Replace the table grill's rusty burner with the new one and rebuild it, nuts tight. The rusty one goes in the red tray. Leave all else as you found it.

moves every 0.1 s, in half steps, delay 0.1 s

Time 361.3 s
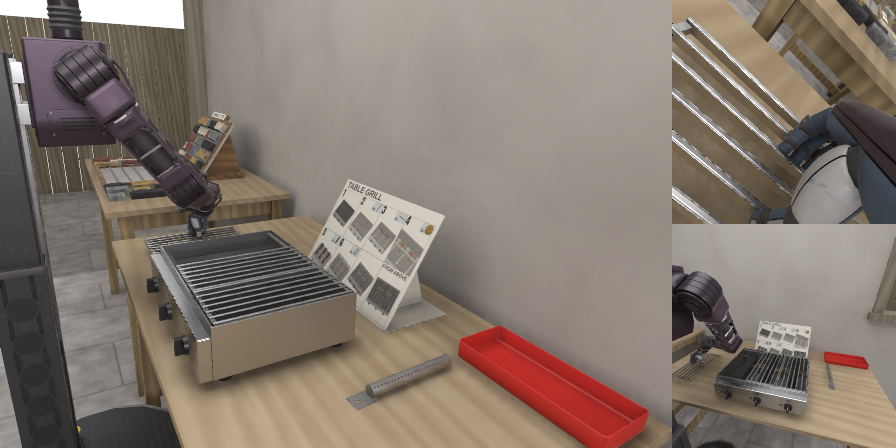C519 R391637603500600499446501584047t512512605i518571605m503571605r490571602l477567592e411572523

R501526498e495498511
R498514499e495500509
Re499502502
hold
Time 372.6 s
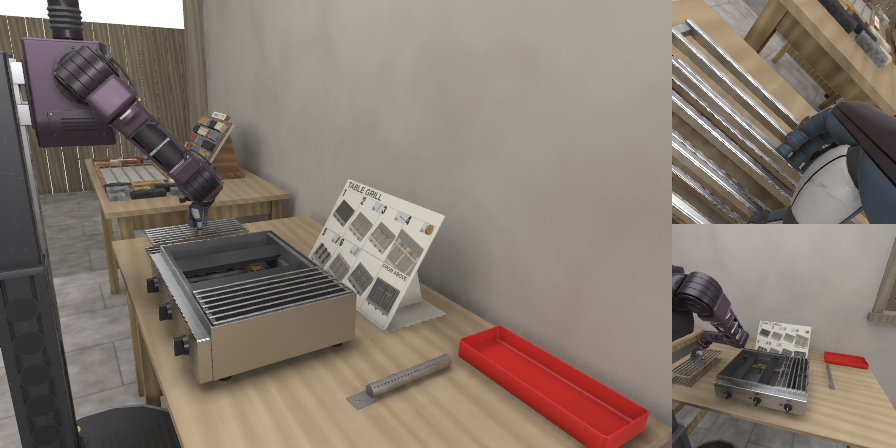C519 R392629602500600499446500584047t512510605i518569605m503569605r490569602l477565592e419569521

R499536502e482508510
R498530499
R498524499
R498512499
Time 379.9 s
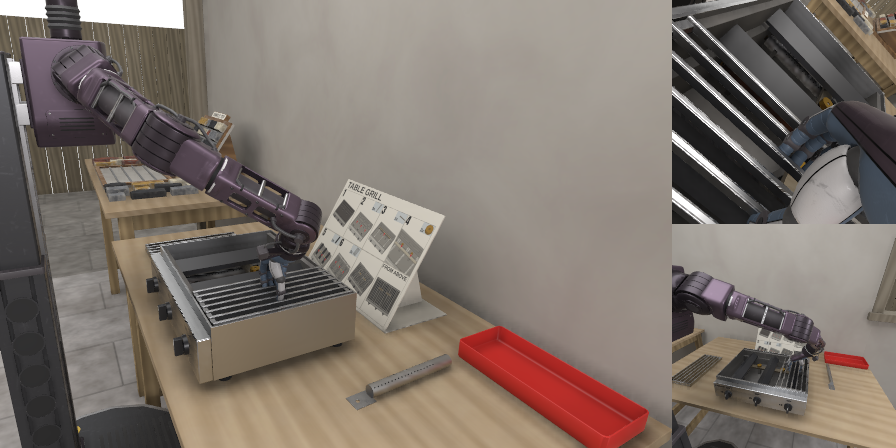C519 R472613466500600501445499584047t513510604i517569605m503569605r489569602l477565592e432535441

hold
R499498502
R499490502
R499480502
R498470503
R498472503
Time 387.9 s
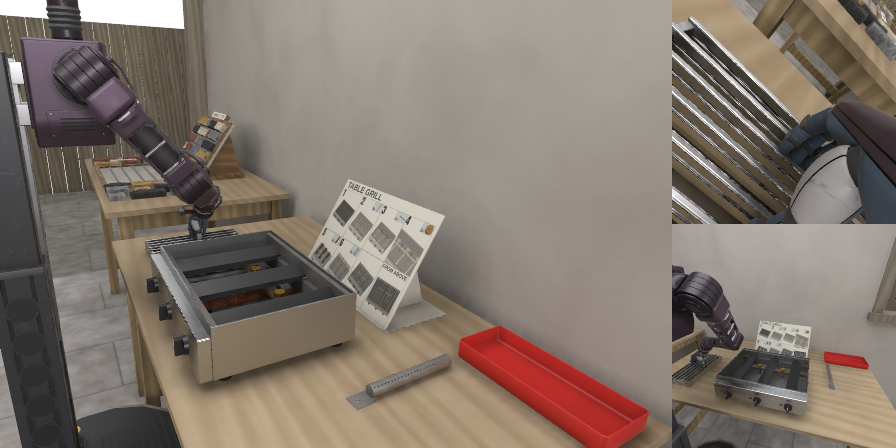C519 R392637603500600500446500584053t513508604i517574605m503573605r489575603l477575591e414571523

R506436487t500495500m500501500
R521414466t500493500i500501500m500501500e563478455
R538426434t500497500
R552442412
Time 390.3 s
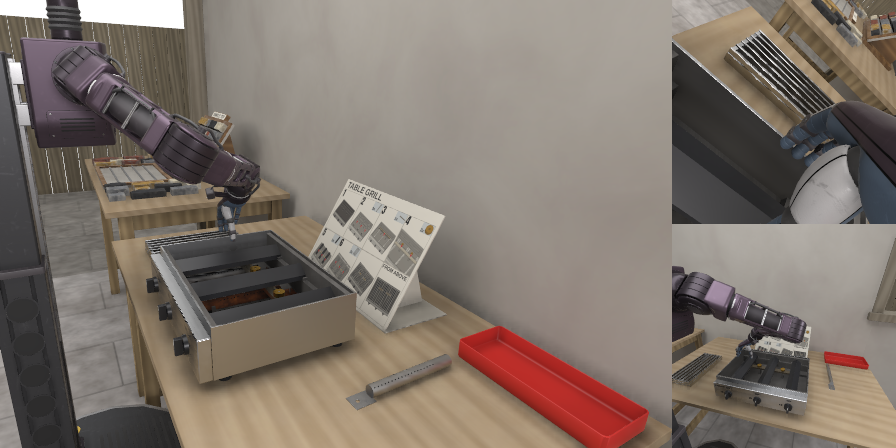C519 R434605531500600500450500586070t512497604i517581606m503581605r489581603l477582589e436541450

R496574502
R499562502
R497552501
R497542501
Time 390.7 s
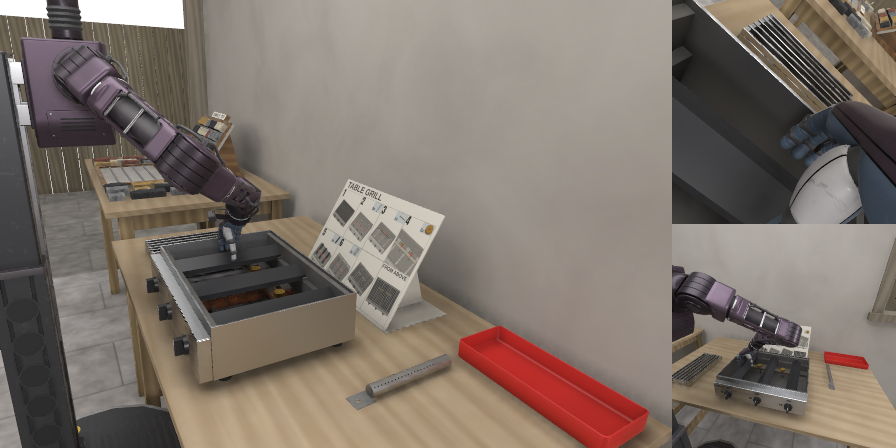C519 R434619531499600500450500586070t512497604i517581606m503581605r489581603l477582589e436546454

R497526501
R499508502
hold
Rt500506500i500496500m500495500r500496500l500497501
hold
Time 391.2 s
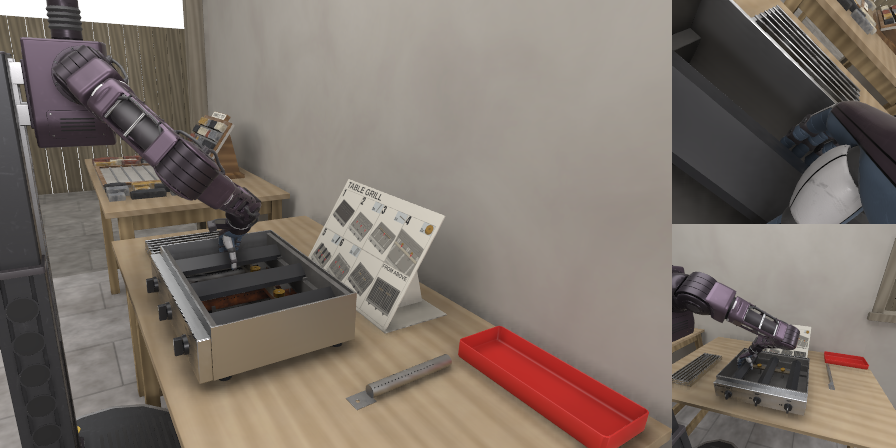C519 R434624531500600500450500586070t512497604i517581606m503581605r489581603l477582589e435549456

Ri500496500m500495500
Rt500505500i500496500m500495500r500496500l500492502
Rt500505500i500496500m500495500l500490502
Rt500505500i500496500m500495500r500496500
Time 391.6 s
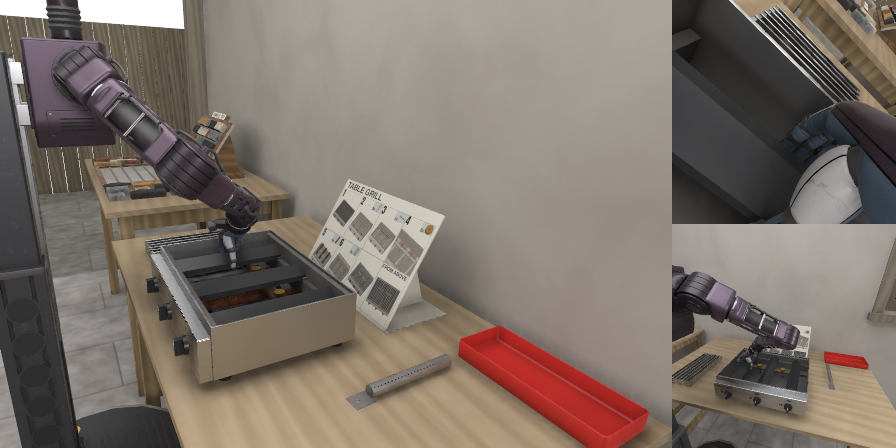C519 R434624531500600500450500586059t513504604i517576606m503575605r489576603l477577591e435549455

Rt500500501i500496500m500501500r500496500l500495500
Rt500505500i500499500m500499500r500495500l500501500
Rt501515499i500495500m500497499r500499500
Rt501525497i500490500m500493499r500498499
Rt501526496i500488499
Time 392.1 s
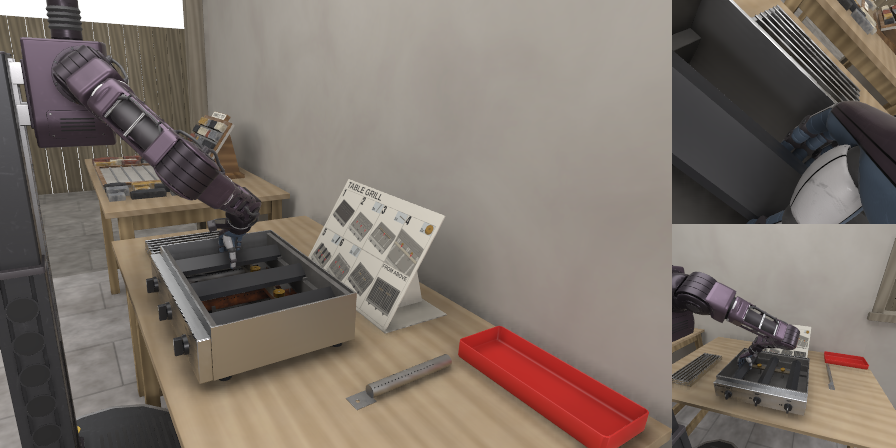C519 R434624531500600500450500586054t513507605i517573605m503573605r489573603l477570592e435549455

Rt501526496i500487499m500492499l500499500
Rm500491499r500496500
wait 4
R498498503
hold
hold
hold
R499490502
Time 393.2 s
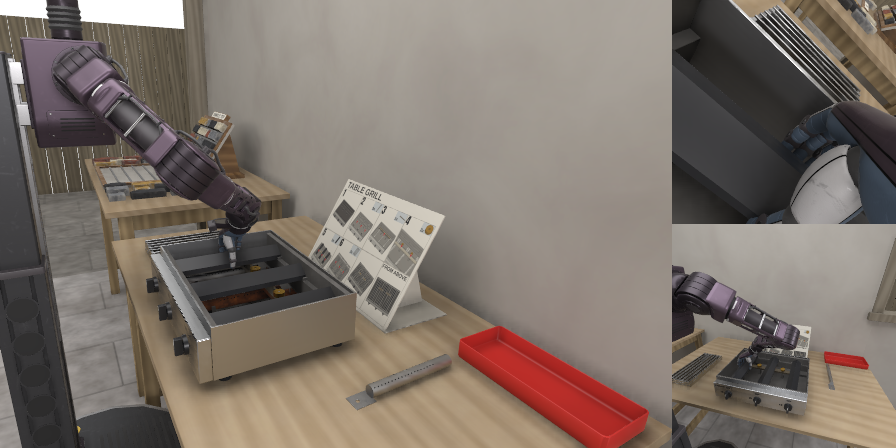C519 R434624531500600500450500586053t513507605i518572605m503573605r489573602l477570592e435549456

R499482502
R499474502
R499472502
R499478502
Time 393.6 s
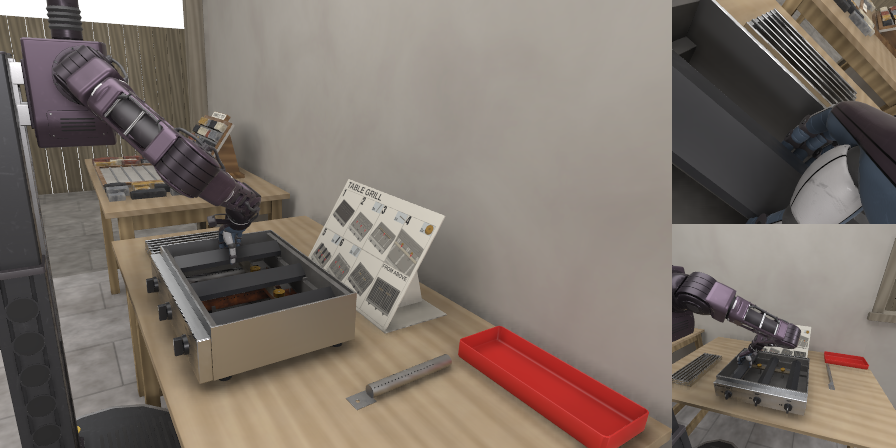C519 R434620531500600500450500586053t513507605i518572605m503573605r489573602l477570592e435548455

R497490501
hold
hold
hold
R499472502
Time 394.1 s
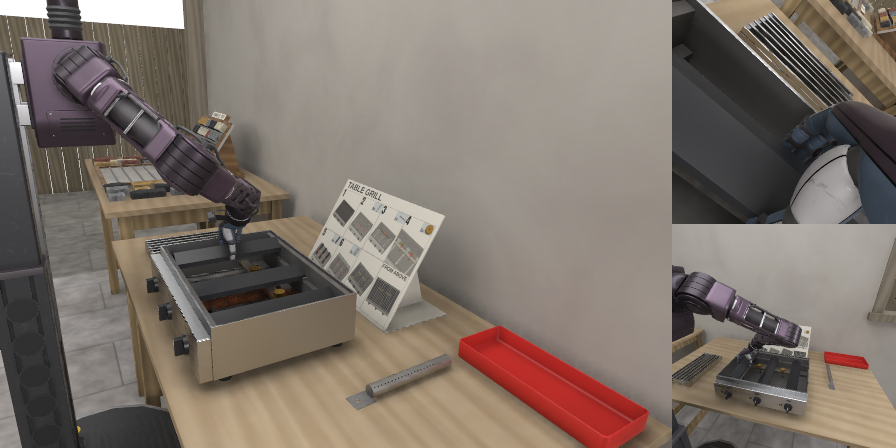C519 R434619531500600500450500586053t513507605i518572605m503573605r489573602l477570592e435547454

R498446503
R493426512
R483424527
R466446559
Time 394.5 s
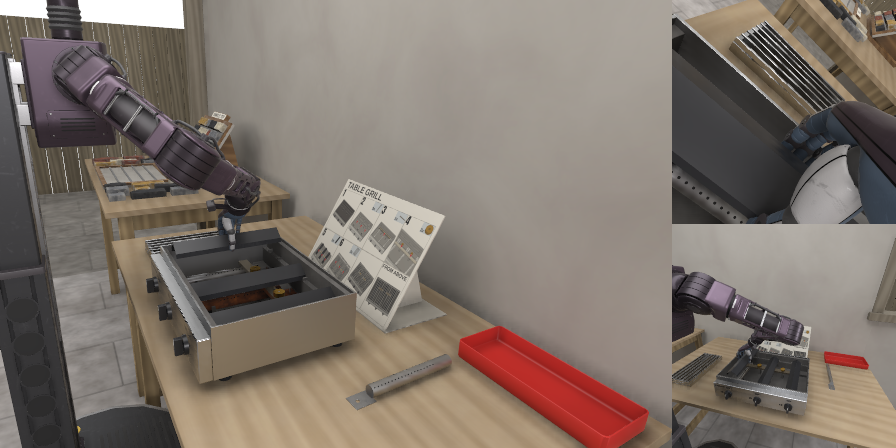C519 R434610532500600500450500587053t513507605i518572605m503573605r489573602l477570592e436543452

R448476588
R439494603
R439498606
R439498603
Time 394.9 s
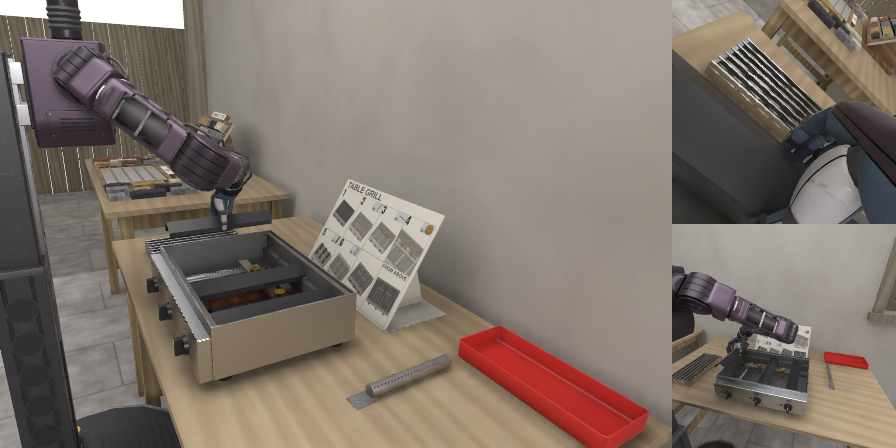C519 R425603547500600500450500586053t513507605i518572605m503573605r489573602l477570592e440548464

R439500603e501536604
R442514598
R449536586
R466570552
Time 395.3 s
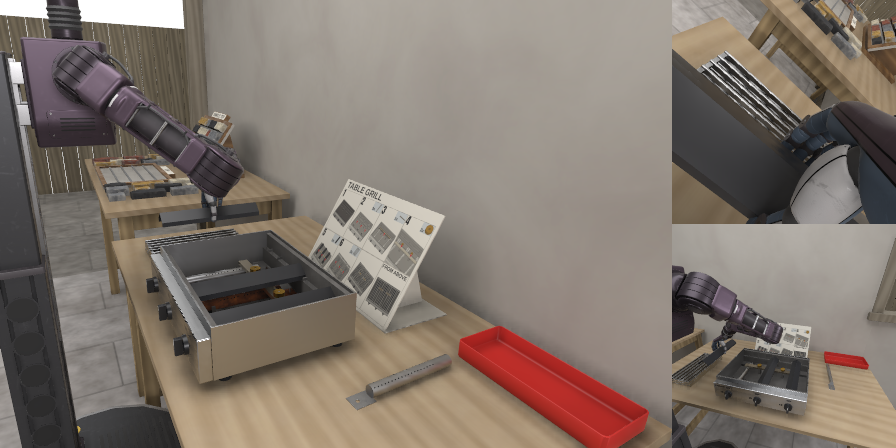C519 R413605568500600500450500587053t513507605i518572605m503573605r489573602l477570592e440556485

R485598521
R497612501t500525495m501492499r501496500
R499610497
R499596497
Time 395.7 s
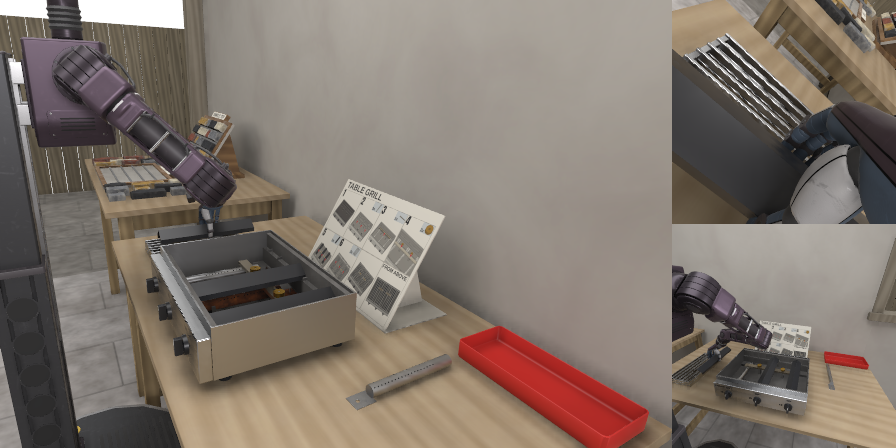C519 R409623575499600500450500587052t513507605i518573605m503573605r489573602l477570592e433564493

R499580497
R498562499
R499548497
R498528499
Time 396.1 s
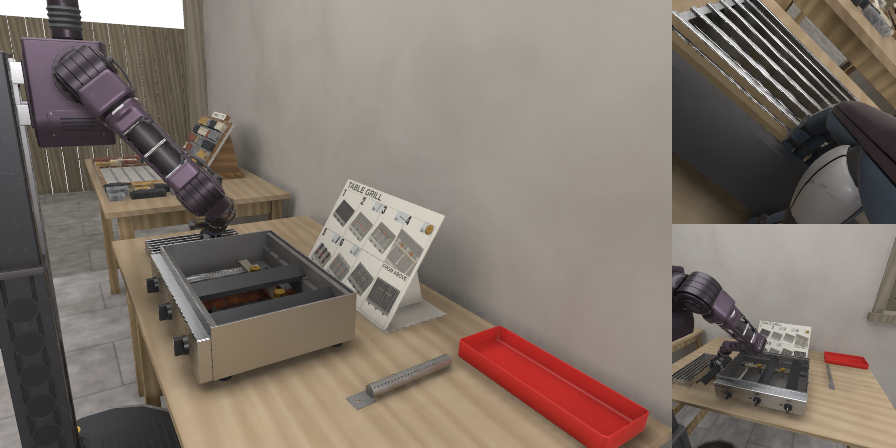C519 R409641575499600500450500586052t513507604i518572605m504573605r490573602l477570592e426570496

hold
hold
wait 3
R500500500
hold
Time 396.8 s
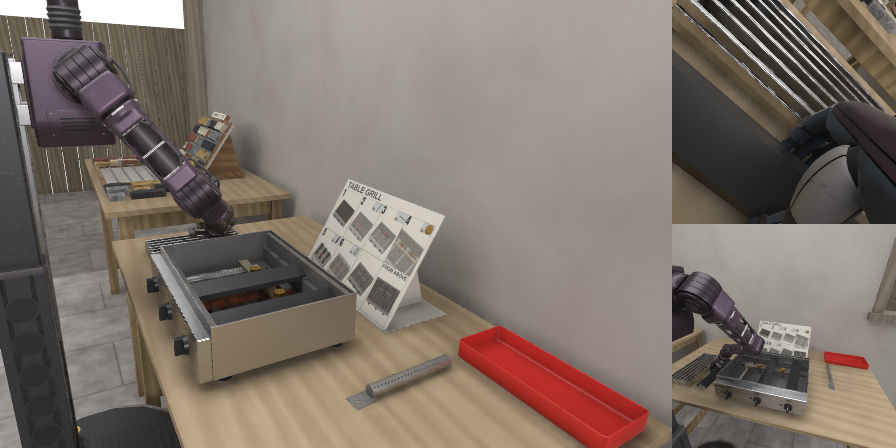C519 R409644575500600500450499586052t513507604i518572605m504573605r490573602l477570592e426571497

hold
R500502500t500519498i499490500m500494500r500497500
Rt500506500i500497500m500498500r500499500
Rt500499500i500501500m500501500r500501500l500501500
Rt500497500i500503500m500503500r500503500l500503500
Rt500496500i500505500m500505500r500505500l500506500
R497502501t500489499i500510499m500511500r500509500l500510497
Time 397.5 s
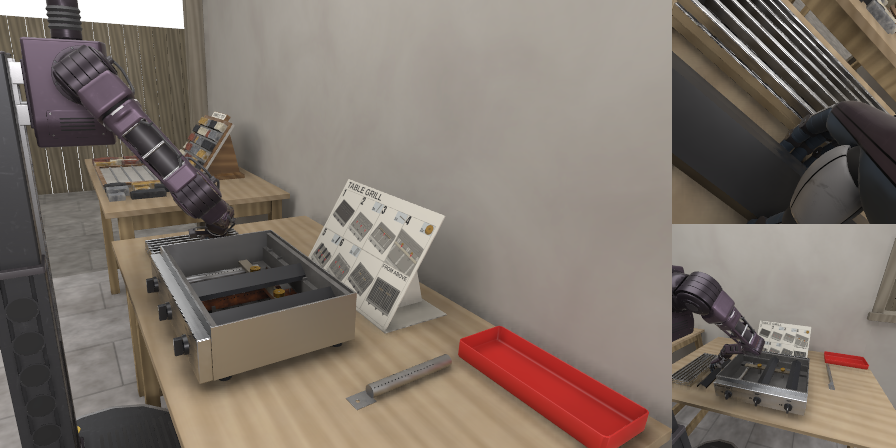C519 R409644575500600501450499586056t513505604i518574605m504574605r490574602l477571592e426571497

Rt500489499i500506500m499512500r500505500
Rt500494500i500502500m499512500
R499494502t500500501m499508500l500502499
R499458502t500503501l500501500
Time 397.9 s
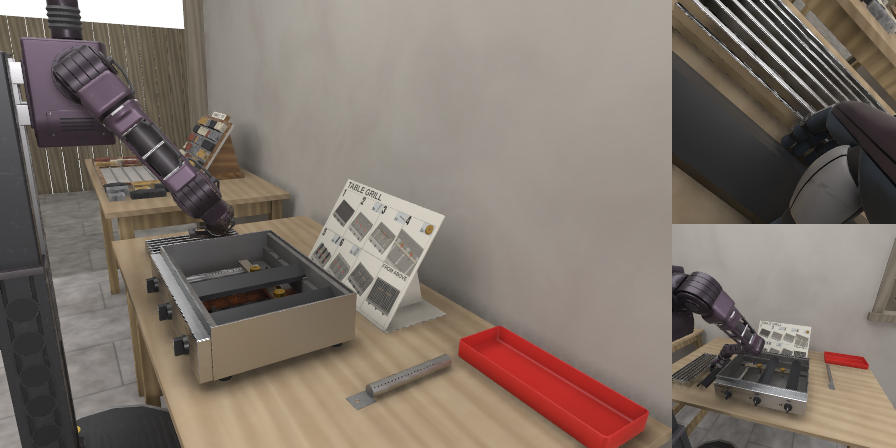C519 R409644574500600501450499587076t513495604i518582605m503585605r490581602l477581589e426571496

R498416503m500502500
R499392502m500498500
R497388501m500493500
R499390502m500493500e539460491
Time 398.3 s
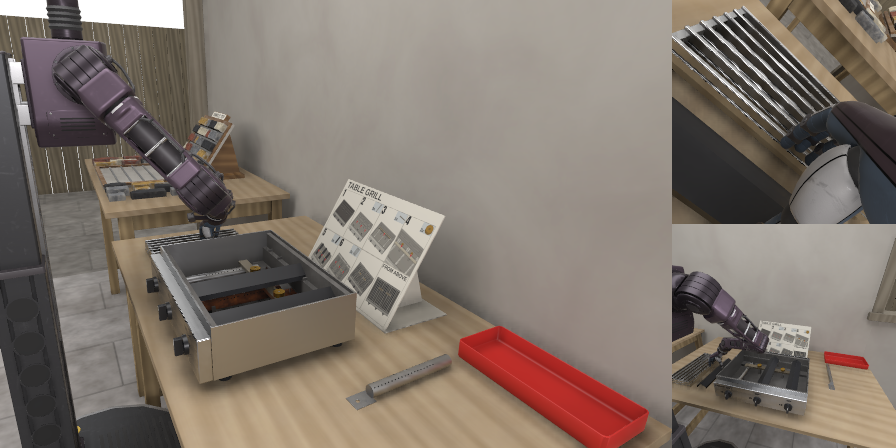C519 R409630575500600500450500587074t513497605i518581605m503589605r490581602l476582589e431567493

R502394497m500495500
R515412472
R529436445
R544464421
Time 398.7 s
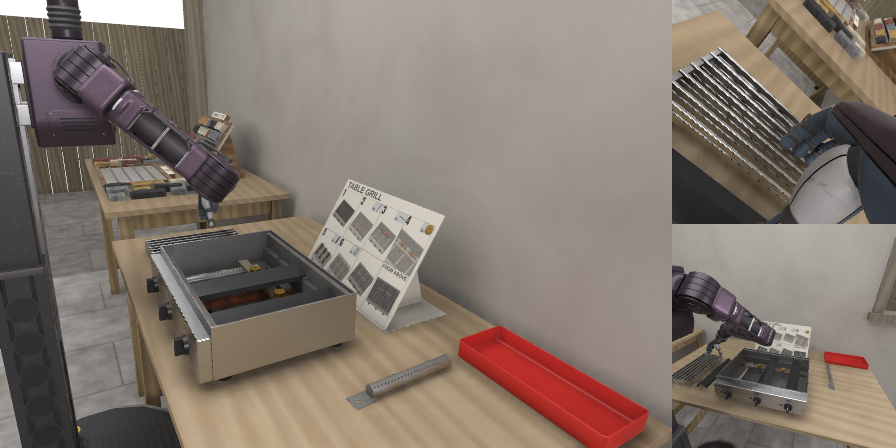C519 R410609572500600500450500587071t513498605i518581605m503581605r490581602l476582589e438559489

R551488409
R553500406
R552502408
R552500408
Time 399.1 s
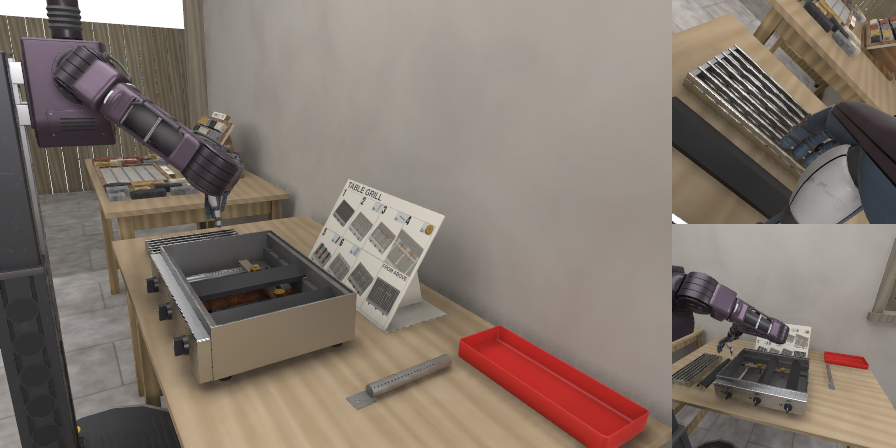C519 R420604555500600501450499587071t513498605i518581605m503581605r490581602l476582589e440551471

R553500406
R554500404
R553500406
R552500408
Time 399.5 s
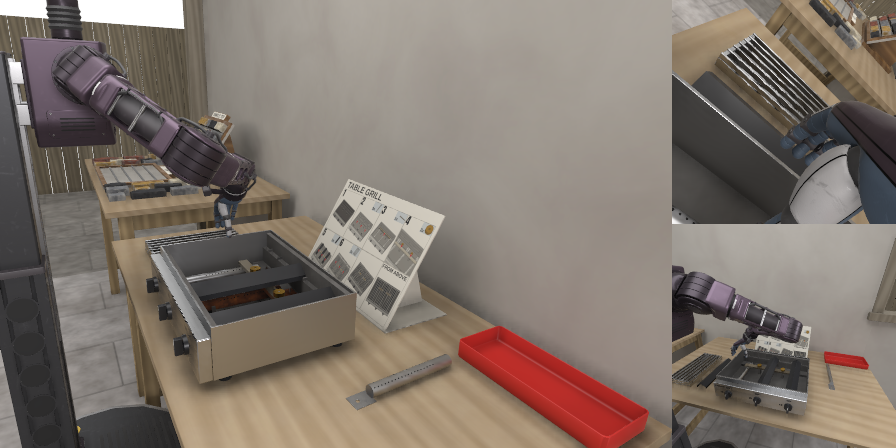C519 R432604535500600501450499586071t513498605i518581605m503581605r490581602l476582589e438542454

R553500406
R553500406
R552500408
R555500407
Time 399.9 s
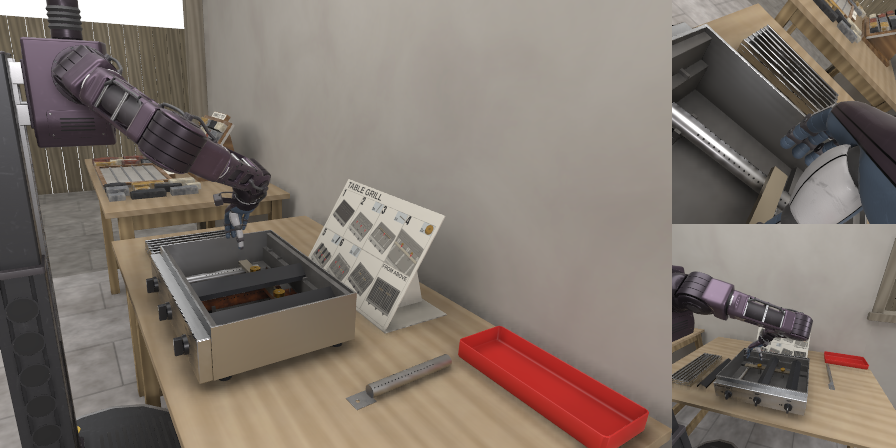C519 R443604515500600501450499587071t513498605i518581605m503581605r490581602l476582589e433534442

R552500412
R532500445
hold
R500500500
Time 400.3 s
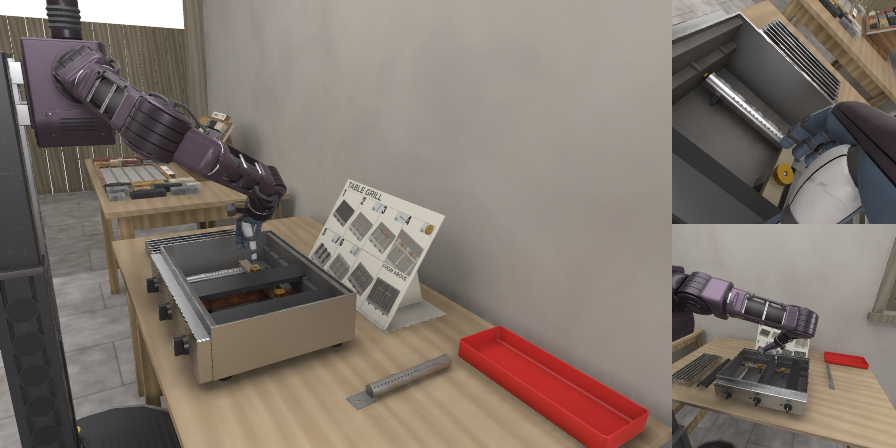C519 R453604499500600501450499587071t513498605i518581605m503581605r490581602l476582589e430529436

hold
hold
R496534502
R496568502e511534523
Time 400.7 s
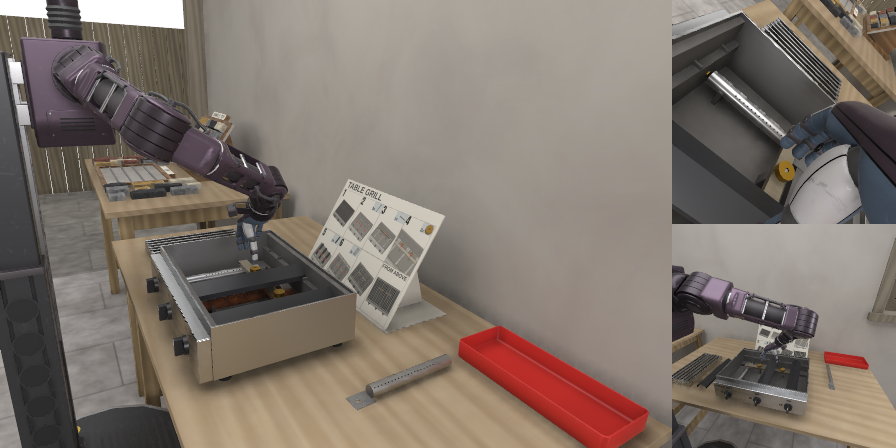C519 R453605498500600500450500586071t513498605i518581605m503581605r490581602l476582589e430530437

R498576503
R501562503
R497552501
R497542501
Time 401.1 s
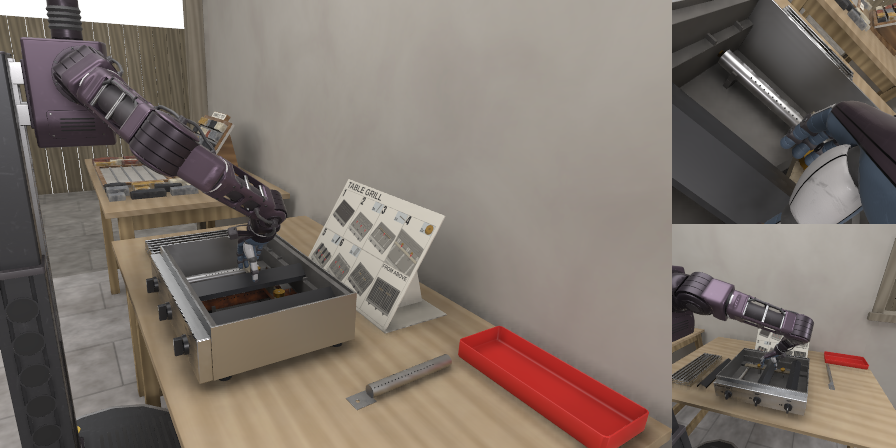C519 R453618499499600500450499586071t513498605i518581605m503581605r490581602l476582589e431536441

R499524502
hold
R499500502
Rt500504500i500495500m500495500r500495500l500496502
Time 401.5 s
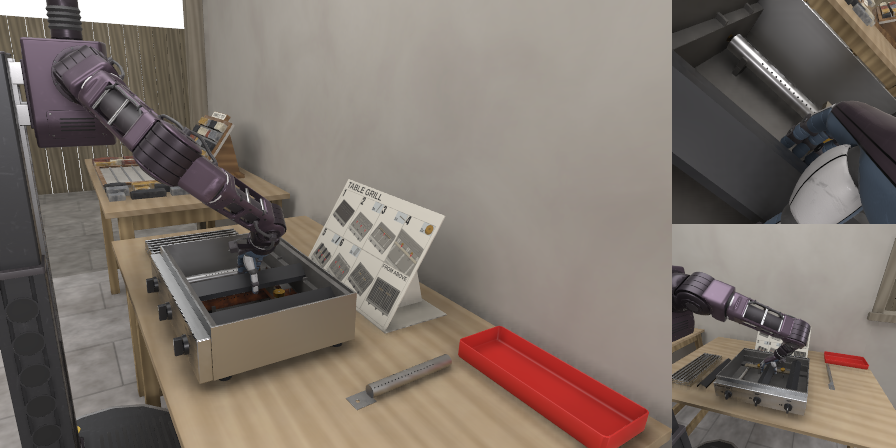C519 R453624499500600500450500586071t513498605i518581605m503581605r490581602l476582589e431540443

hold
Ri500495500m500495500r500495500l500496502
Rt500503500i500495500m500495500r500495500l500496501
Rt500504500i500495500m500495500r500495500l500495501
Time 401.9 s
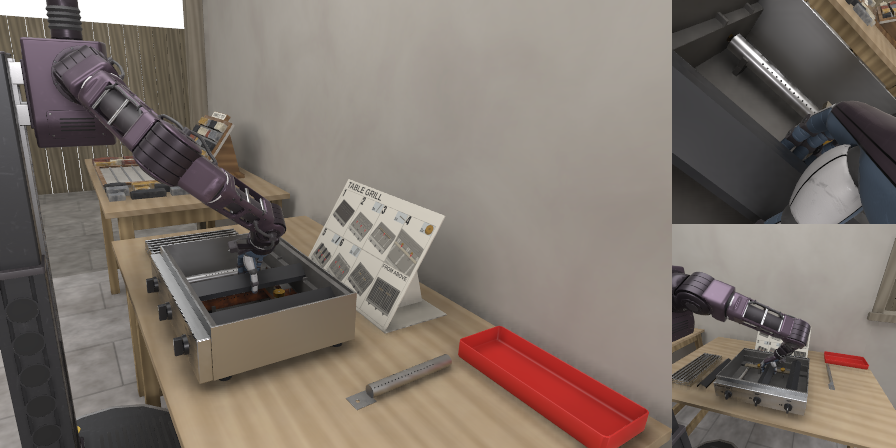C519 R453624499500600500450500586061t513502605i518575605m503576605r490576602l477577591e431540443

Ri500495500m500495500r500495500l500495500
Rt500503500i500501500m500495500r500495500l500498499
Ri500498500m500499500r500499500l500498499
Rt500513500i500494500m500498500r500499500
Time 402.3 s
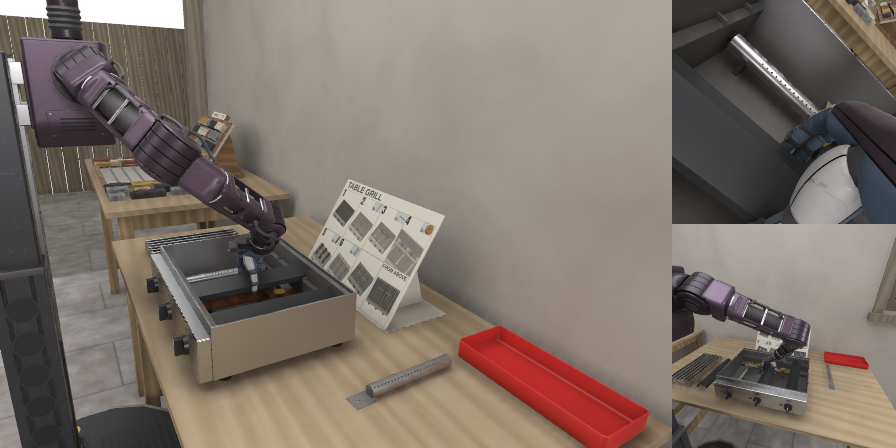C519 R453624499500600500450500586056t513503605i518573605m503572605r490571602l477570593e431540443

Rt501523498i500488499m500495499r500498500
Rt501525497i500488499m500494499r500497500
Rt501525497i500486499m500492499l500499500
Rl500498500
Rr500496500
Rl500499500
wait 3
R499498502
hold
hold
R499490502
R499482502
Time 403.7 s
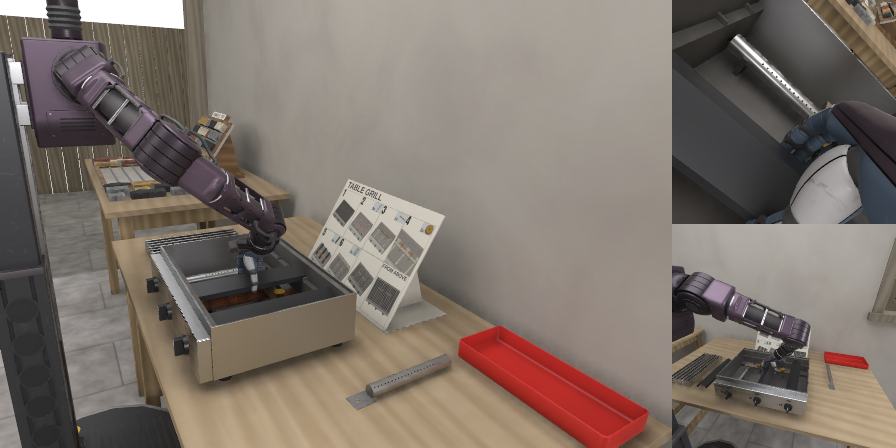C519 R453624499500600500450500586053t513506605i518571605m503571605r490571602l477568592e431540443

R499474502
R496470502
R497476501
hold
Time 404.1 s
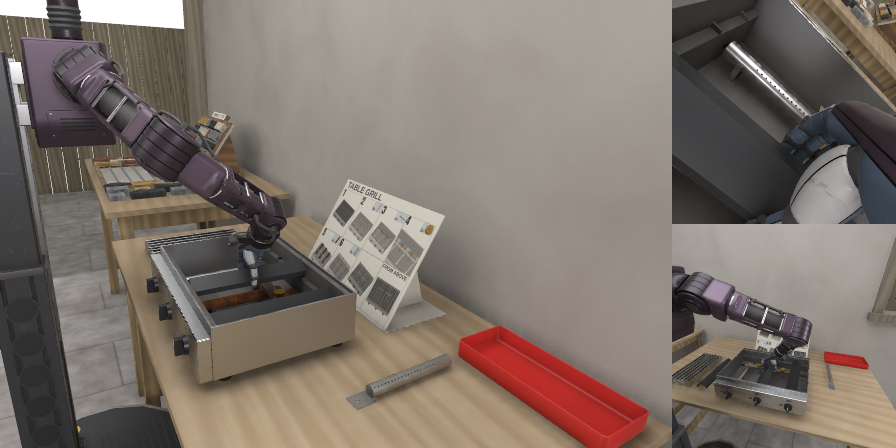C519 R453620499500600500450500586053t513506605i518571605m503571605r489571602l477568592e431537441

R499496502
hold
hold
R499474502
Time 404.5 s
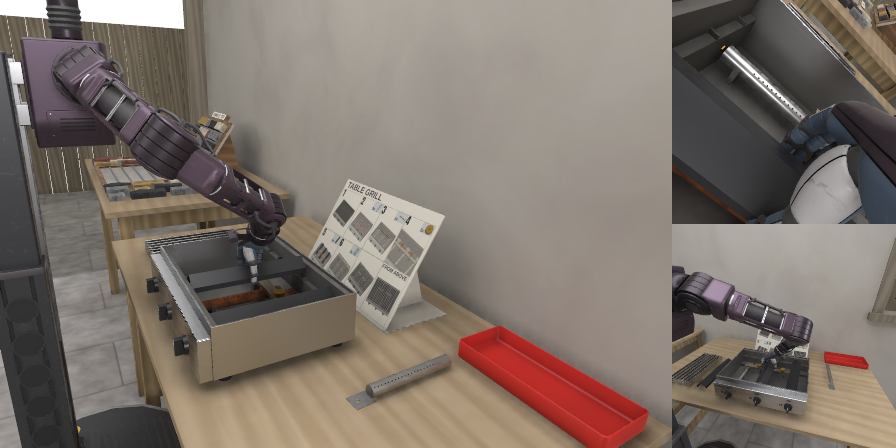C519 R453619499500600500450500586053t513506605i518571605m503571605r489571602l477568592e431537441

R498448503
R493426512
R484422526500502500500
R469444558500506500500
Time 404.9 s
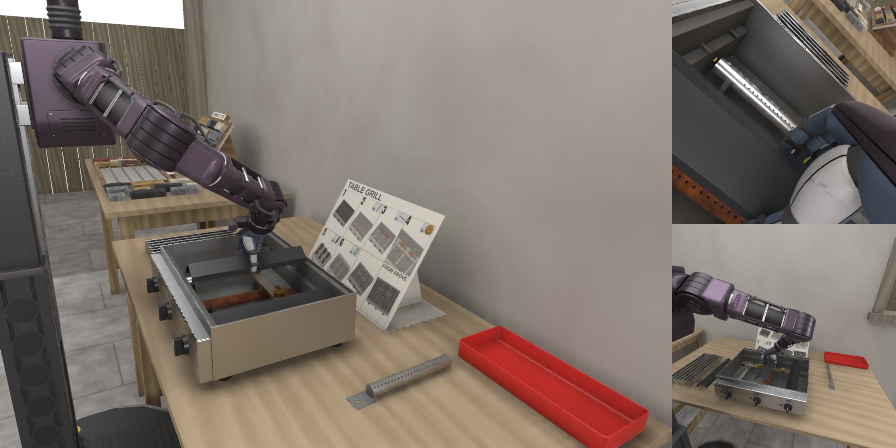C519 R453610499500600500450500586053t513506605i518571605m503571605r489571602l477568592e430532438

R454476586500510500500
R443494604499512502500e522524533
R443496608500512500500e526528542
R443498608502512501500e527536552
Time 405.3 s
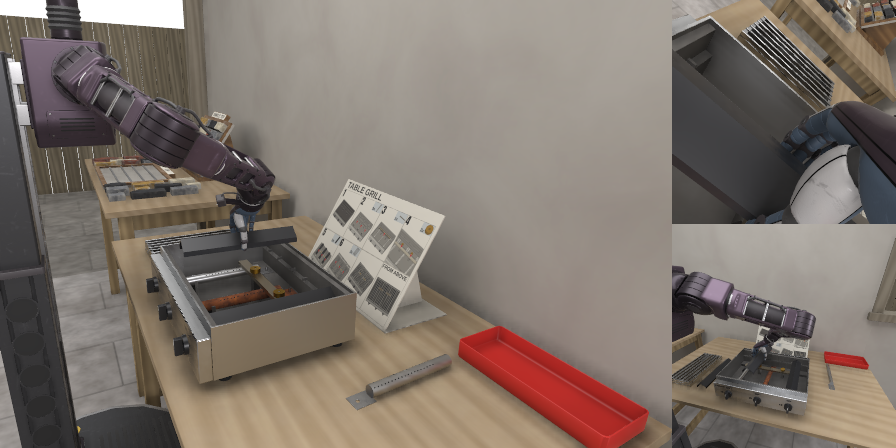C519 R444603514500600499455501589053t513506605i518571605m503571605r489571602l477568592e433532441

R442498605502512501500
R440498604500512500500
R442496605500512500500
R442496605500512500500
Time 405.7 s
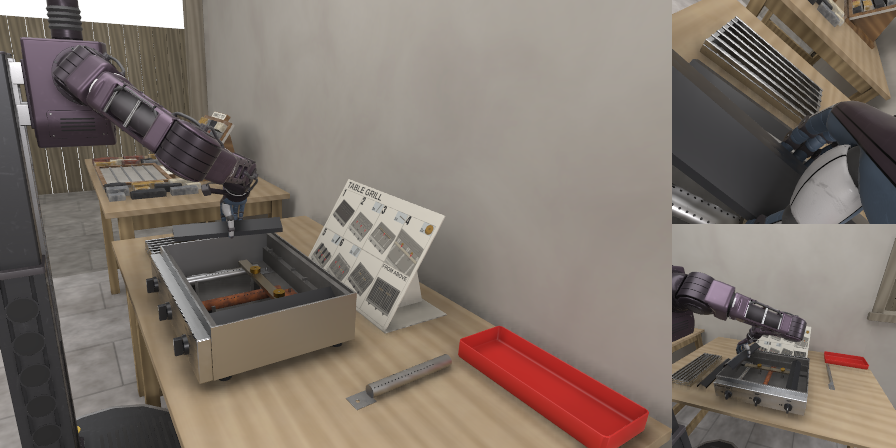C519 R433604536500600499463500593053t513506605i518571605m503571605r489571602l477568592e438541453

R442496605502512501500
R442496605502512501500
R442498605500512500500
R442498605501512498500t499525497i499486499m501493499
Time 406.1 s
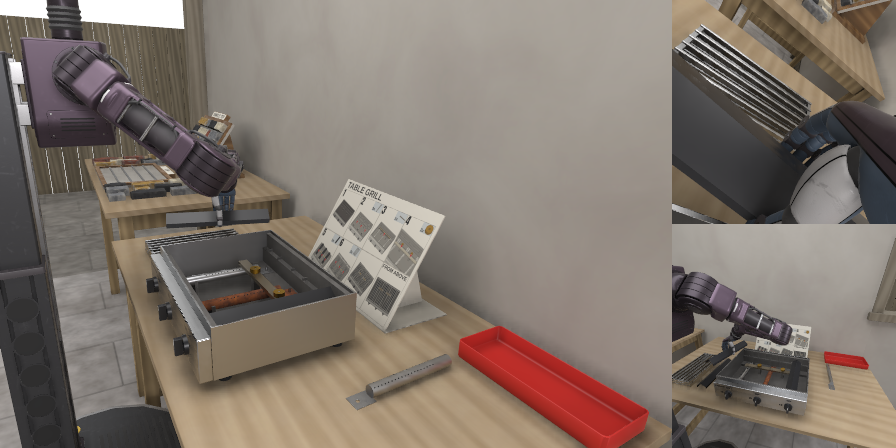C519 R421603557499600500470500595053t513506605i518571605m503571605r489571602l477568592e440552471

R443496604501512498500
R443496604501512498500
R443496604500512500500
R442498605500512500500
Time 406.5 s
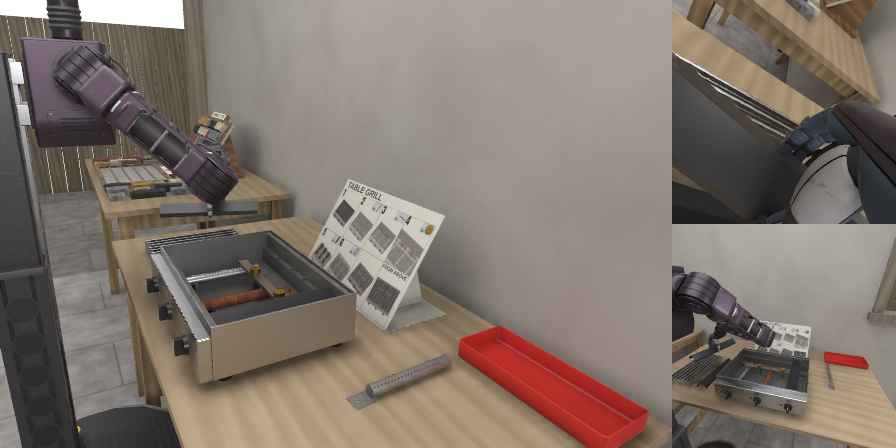C519 R410603579500600500479500598053t513506605i517571606m503571605r489571602l477568592e435562493

R442498605501512498500
R440498604503512499500
R443502599503510499500e447502597
R450530584500508500500e448500581
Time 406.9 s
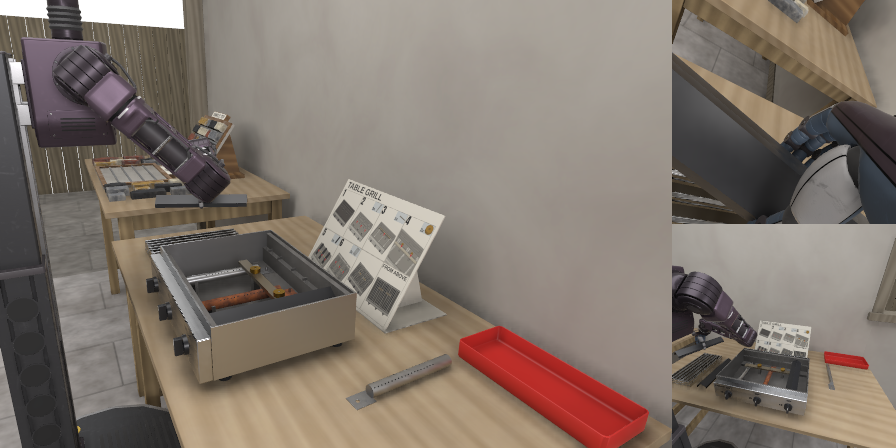C519 R399603600500600500487500599053t513506605i517571606m503571605r489571602l477568592e426566515

R463560564500506500500e462494561
R481588535e478492536
R495598511503502499500e482502515
R502592497e477514502
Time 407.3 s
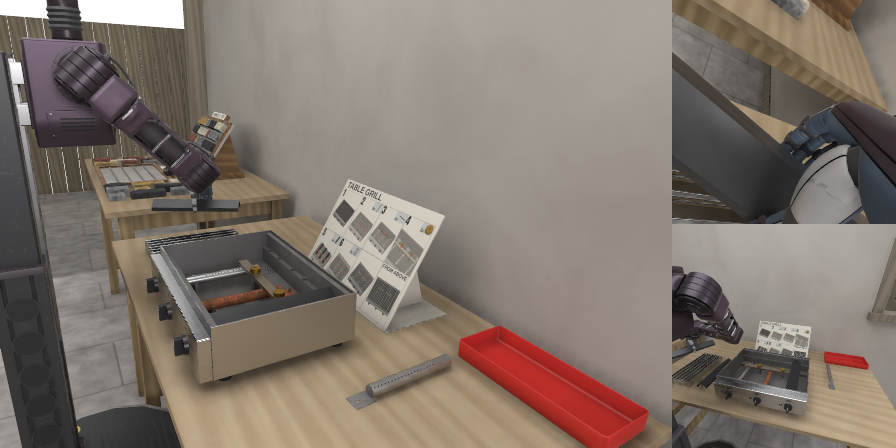C519 R391614614499600499492501600053t513506605i517571606m503571605r489571602l477568592e417565529

R501578494
R500564496t501525496r501496499l499499500
R501550498
R501530498
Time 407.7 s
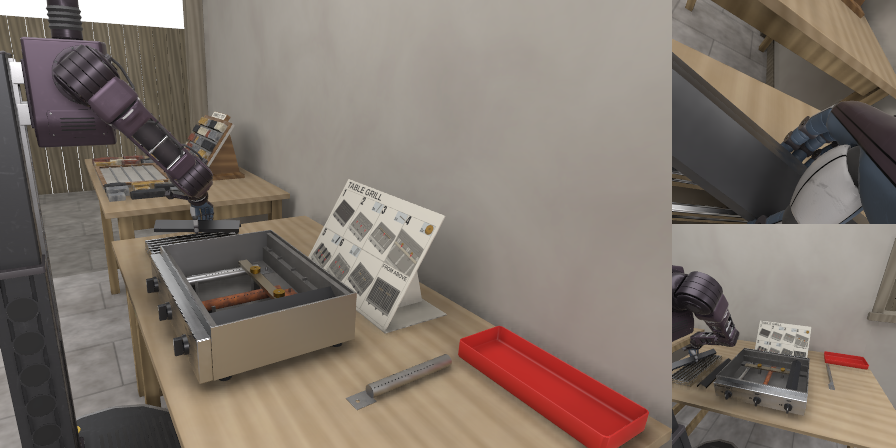C519 R391631614499600500492500600053t513506605i517571606m503571605r490571602l477568592e412568530

hold
hold
hold
hold
R499500497l501499500
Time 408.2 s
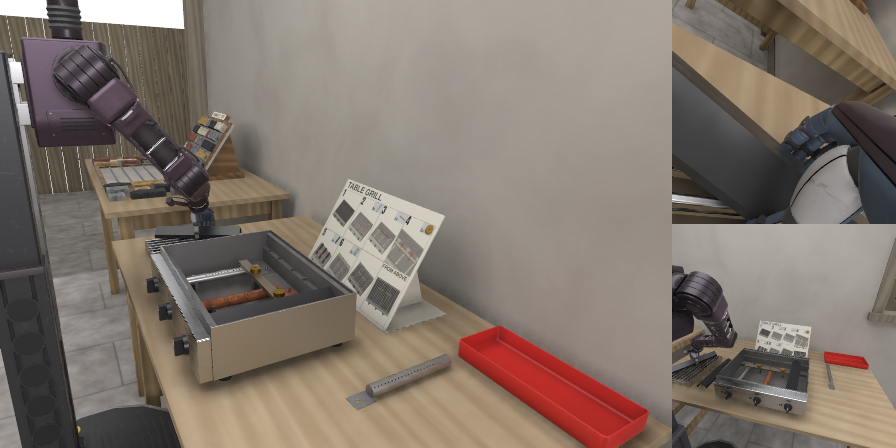C519 R391635614499600500492500600052t513506605i517571606m503571605r490571602l477567592e410569530

hold
hold
R499500497498500499500
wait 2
R500502500t499519498i500489499m500494499r500497500l500499500
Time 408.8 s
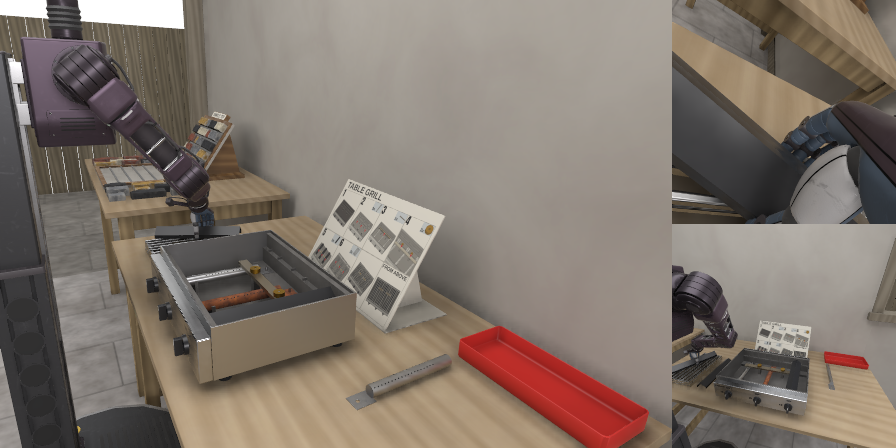C519 R391635614499600500492500600053t513506605i517571606m503571605r490571602l478567592e410569530

Rt500506500i500496500m500498500r500499500
Rt500499500i500501500m500501500r500501500l500501500
Rt500497500i500504500m500504500r500503500l500504500
Rt500496500i500506500m500506500r500506500l500506500
Rt500493500i500511500m500509500r500509500l500513497
Rt499495500i500511499m500506500l499511497
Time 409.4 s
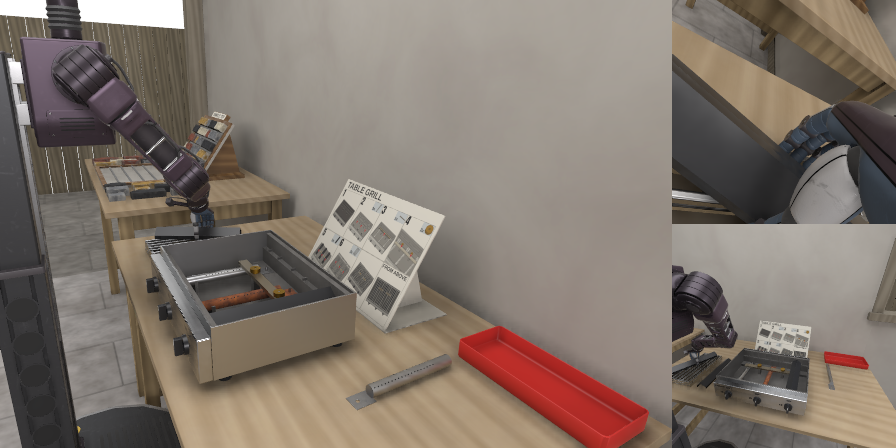C519 R391635614499600500492500600059t513502605i517573606m503575605r490574602l477571592e410569530

Ri500507499m500506500
R497494501t499500500i500500499m500507500
R499456502t500501500i500497500m500508500
R498414503
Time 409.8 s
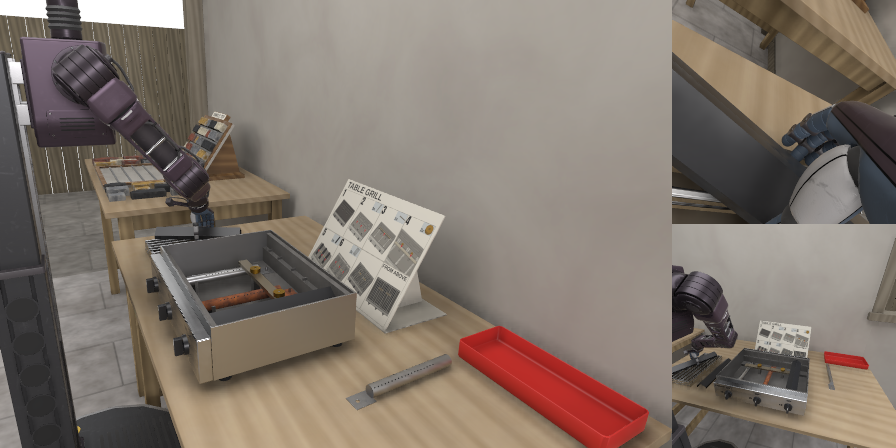C519 R391635614500600500492500600071t513497605i518583605m503578605r490581602l477582589e410569530

R499392502m500500499
R500392496m500498500e546468498
R513404475500498500500
R525422452500496500500
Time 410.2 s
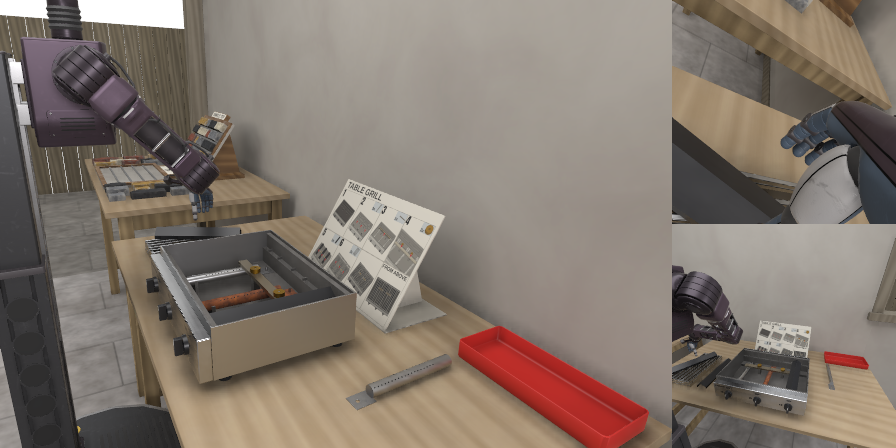C519 R391615614500600500492500600071t513498605i517581605m503582605r490581602l477582589e419564528

R538454427499494502500m500499500
R549482410499492502500
R552498401497490501500
R553500399498490499500
